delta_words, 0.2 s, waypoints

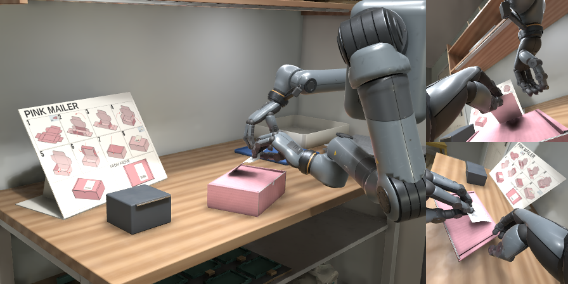R 154 362 1477, 12 98 -13, -99 11 -8, 26, tips 17 26 123, 25 68 125, 6 68 124, -15 69 121. L 138 353 1375, -69 42 58, 45 88 -10, 0, tips 17 -39 123, 24 -50 125, 6 -53 124, -13 -48 120. Base. Camera 1292, 0 23 97, 100 -1 0

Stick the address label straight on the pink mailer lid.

R away 1 tipaway 0 open 1t500500500i500500500m500501500r500500500 L right 15 down 30 near 10 tipaway 0t503486495i499510496m500504498r500500500 B500500501
